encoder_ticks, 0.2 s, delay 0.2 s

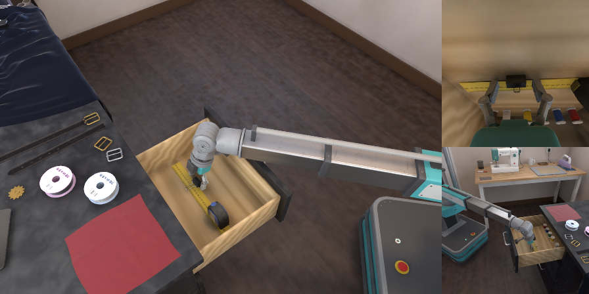R joints 3 195 195 11 -80 130, 953 -17 16, 18 18 -97, -71 71 0, 54. Torso joints 272. Camera 773 474 905, 12 -58 -81, -99 -17 -2
2087,195,195,2175,1136,3532,54,272

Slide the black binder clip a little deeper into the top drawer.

2087,195,195,2174,1133,3533,25,273
